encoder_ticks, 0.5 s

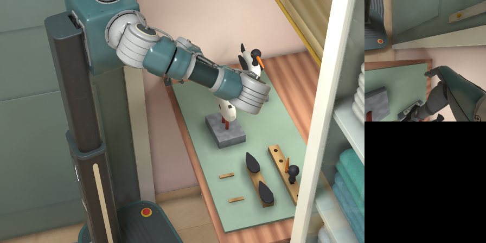R joints 60 33 -104 132 26 -66 -17, 330 38 965, 60 -12 -79, -32 87 -37, 96, tips 16 -12 123, 23 102 126, 6 106 126, -10 40 66, -22 39 59. Torso joints 851. Base. Camera -392 -1345 2290, 31 64 -70, 88 -47 -3
2730,2426,868,3551,2345,1298,1860,96,16,-12,123,23,102,126,6,106,126,-10,40,66,-22,39,59,851,0,0,2048

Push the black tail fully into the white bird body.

2454,2561,859,3529,1629,1392,2118,96,15,-12,123,24,106,124,6,107,126,-10,41,65,-21,39,59,851,0,0,2048
